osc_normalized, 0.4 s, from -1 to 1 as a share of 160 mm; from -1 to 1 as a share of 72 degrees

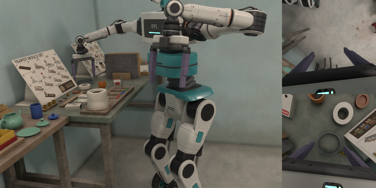R 297 -674 52, 0 1 -100, 99 -17 -1, 128. L 405 421 233, 20 6 -98, -26 97 0, 128. Base. Camera 1024 1227 496, -51 -81 -29, -84 55 -6

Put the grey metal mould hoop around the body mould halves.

[0.002, 0.001, -0.028, 0.000, 0.000, 0.000, -1.00, 0.000, 0.000, 0.000, 0.000, 0.000, 0.000, -1.00, 0.000, 0.000, 0.000]
